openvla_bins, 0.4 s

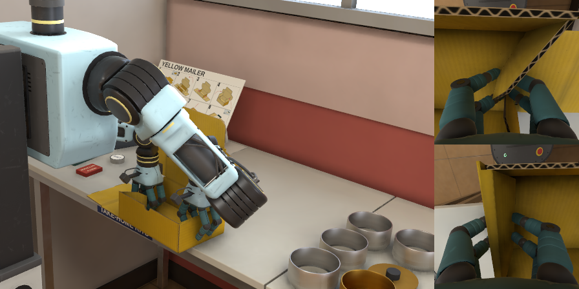R -48 219 1453, -5 94 35, -71 -28 65, 19, tips 19 -21 128, 19 14 128, -19 14 127, -19 -20 129. L -194 178 1591, -5 94 33, -73 -26 63, 0, tips 19 -2 127, 19 -17 127, -19 -6 125, -19 9 126. Base. Camera 1520, 6 -94 -35

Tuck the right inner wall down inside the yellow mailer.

131 128 125 128 128 128 0 128 127 128 128 130 130 128 130 130 128 128 128 128 128 128 128 128 128 0 128 128 128 128 128 128 128 128 128 128 128 128 128 128 128
